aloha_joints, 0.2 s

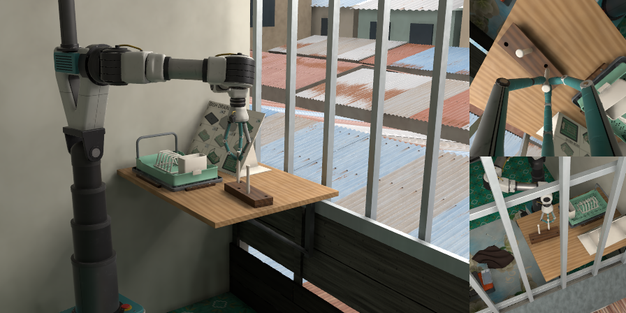R joints 87 56 -101 116 83 -77 -29, 519 -219 152, 0 0 -100, 0 100 0, 5, tips 0 -11 197, 5 4 197, -7 5 197. Torso joints 440. Base. Camera -1052 -1757 751, 69 68 -26, 70 -71 0
[1.523, 0.986, -1.770, 2.030, 1.440, -1.341, -0.512, 0.03, 0.000, -0.011, 0.197, 0.005, 0.004, 0.197, -0.007, 0.005, 0.197, 0.440, 0.000, 0.000, 0.000]

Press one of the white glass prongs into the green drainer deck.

[1.584, 0.881, -1.771, 2.005, 1.497, -1.368, -0.443, 0.19, 0.000, 0.014, 0.186, -0.024, -0.015, 0.180, 0.023, -0.016, 0.180, 0.433, 0.000, 0.000, 0.000]
